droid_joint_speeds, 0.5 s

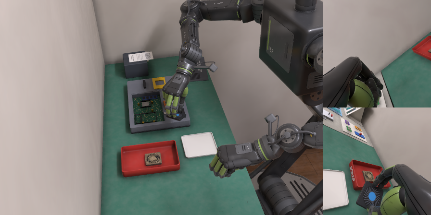R joints 74 49 -93 121 35 -41 49, 457 -53 912, 21 18 -96, 68 68 28, 40, tips 14 19 124, 23 72 125, 6 75 125, -10 42 56, -22 42 51. L joints 35 97 -53 127 33 -18 58, 447 341 977, 40 -12 -91, -88 25 -42, 0, tips 22 -44 81, 17 -48 125, 6 -44 74, -10 -40 66, -22 -39 60. Torso joints 417. Base. Camera 727 1036 1769, -16 -79 -60, -96 25 -8

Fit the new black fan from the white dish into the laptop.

[-0.11, 0.06, 0.15, 0.00, -0.21, -0.38, 0.49, 0.73, 0.000, 0.000, 0.000, 0.000, 0.000, 0.000, 0.000, 0.000, 0.000, 0.000, 0.000, 0.000, 0.000, 0.000, 0.000, 0.00, 0.00, 0.00, 0.00, 0.00, 0.00, 0.00, 1.00, 0.000, 0.000, 0.000, 0.000, 0.000, 0.000, 0.000, 0.000, 0.000, 0.000, 0.000, 0.000, 0.000, 0.000, 0.000, 0.000, 0.000, 0.000, 0.000]
